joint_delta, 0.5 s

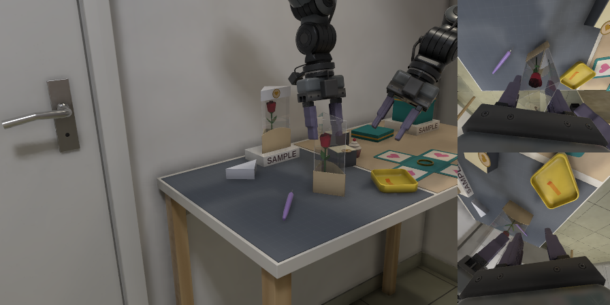R joints 19 50 -78 117 -22 -31 -12, 246 -59 146, 15 55 -82, -83 -37 -41, 45. L joints 79 5 -128 89 -55 2 -19, 327 52 142, -23 6 -97, -24 -97 0, 51. Torso joints 628. Base. Camera -328 713 408, 81 -50 -32, -54 -84 -5

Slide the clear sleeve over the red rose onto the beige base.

L500500500500500500500517 B500500500
